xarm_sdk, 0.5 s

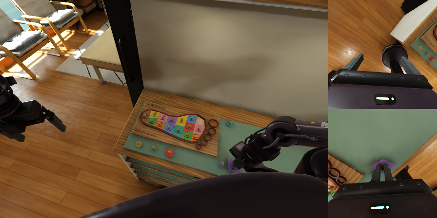R 197 -357 40, 0 0 -100, -98 -21 0, 11. L 435 287 255, 0 0 -100, 0 -100 0, 110. Base. Camera 124 -22 677, 56 -17 -81, -29 -96 0
right.set_servo_cartesian([196.9, -356.8, 39.8, 180.0, 0.1, -78.0])
right.set_gripper_position(82)
left.set_servo_cartesian([435.5, 287.0, 255.4, -179.9, 0.1, 0.0])
left.set_gripper_position(850)
base.move(0.0, 0.0, 0.0)

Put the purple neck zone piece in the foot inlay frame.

right.set_servo_cartesian([274.4, -343.2, 87.3, 180.0, -0.3, -79.9])
right.set_gripper_position(0)
left.set_servo_cartesian([435.3, 287.4, 255.4, -180.0, 0.0, 0.0])
base.move(0.0, -0.1, 0.0)
